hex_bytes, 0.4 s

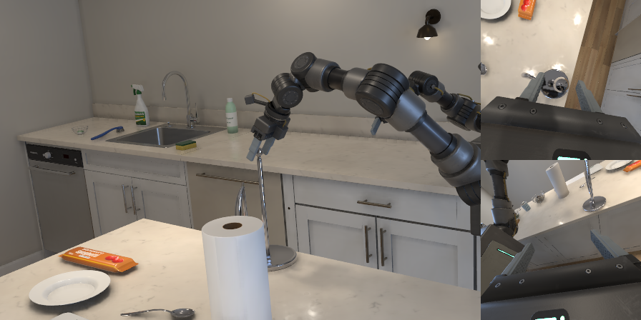R 445 458 2097, -45 37 -81, -80 23 55, 110. L 11 431 1797, -43 85 30, 58 0 81, 62. Camera 1670, -2 24 97, 100 9 0

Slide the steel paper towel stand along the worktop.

8008008008008008000008098027FC800800800ED1
